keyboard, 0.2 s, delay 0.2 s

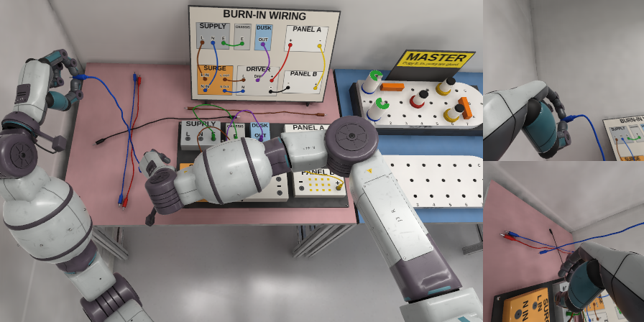R -144 1043 441, 33 87 37, -74 0 67, 33, tips 21 31 153, 34 85 155, 9 85 155. L -328 709 522, 34 65 67, 25 63 -74, 0, tips 25 -45 133, 30 -69 135, 9 -56 78. Base. Camera 1201, 7 91 41, 100 -7 0

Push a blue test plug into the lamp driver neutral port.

L> d3 f16 s2
